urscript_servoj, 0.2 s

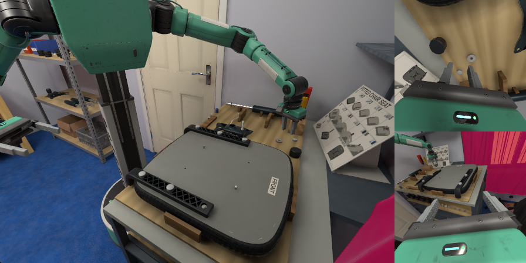R joints -56 30 27 129 -62 48 -89, 292 -316 229, 63 73 -26, 76 -65 -1, 110. L joints 63 58 -86 68 73 -67 -84, 622 564 109, 3 17 -99, -99 17 0, 37. Torso joints 806. Base. Camera 947 -195 523, -70 51 -51, 59 80 -1
servoj([-0.9807, 0.5285, 0.4791, 2.2544, -1.0819, 0.8343, -1.5497]) # right
rq_move(0) # right
servoj([1.1039, 1.0054, -1.5094, 1.1911, 1.2713, -1.1773, -1.4704]) # left
rq_move(169) # left
set_torso([0.806])
set_base([0.000, 0.000, 0.0000])

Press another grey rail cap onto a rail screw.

servoj([-0.9794, 0.5281, 0.4769, 2.2521, -1.0824, 0.8345, -1.5517]) # right
servoj([1.0922, 1.0052, -1.4974, 1.0539, 1.3040, -1.1262, -1.6756]) # left
set_torso([0.807])
set_base([0.000, 0.000, 0.0004])
